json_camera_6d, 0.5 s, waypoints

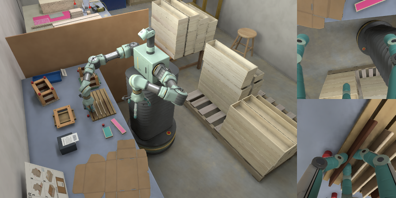R -488 90 1876, 0 70 71, 91 -30 30, 14, tips 0 -5 145, 17 11 147, -17 11 147. L -71 57 1517, 0 70 72, -76 -47 45, 142, tips 0 82 147, 71 -41 147, -71 -41 147. Base. Camera 1444, 0 -70 -72
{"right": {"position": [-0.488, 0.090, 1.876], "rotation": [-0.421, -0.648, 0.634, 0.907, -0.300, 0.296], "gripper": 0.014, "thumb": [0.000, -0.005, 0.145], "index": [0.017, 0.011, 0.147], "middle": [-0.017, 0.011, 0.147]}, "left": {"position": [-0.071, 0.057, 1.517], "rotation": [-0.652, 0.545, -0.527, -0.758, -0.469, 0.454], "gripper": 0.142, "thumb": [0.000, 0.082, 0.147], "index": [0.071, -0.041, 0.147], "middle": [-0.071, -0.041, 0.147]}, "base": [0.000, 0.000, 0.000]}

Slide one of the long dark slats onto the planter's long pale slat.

{"right": {"position": [-0.488, 0.062, 1.847], "rotation": [-0.421, -0.651, 0.632, 0.907, -0.297, 0.298], "gripper": 0.001, "thumb": [0.000, 0.006, 0.138], "index": [0.015, 0.000, 0.144], "middle": [-0.013, -0.001, 0.143]}, "left": {"position": [-0.071, 0.057, 1.517], "rotation": [-0.652, 0.547, -0.524, -0.758, -0.466, 0.456], "gripper": 0.142, "thumb": [0.000, 0.082, 0.147], "index": [0.071, -0.041, 0.147], "middle": [-0.071, -0.041, 0.147]}, "base": [0.000, 0.000, 0.000]}
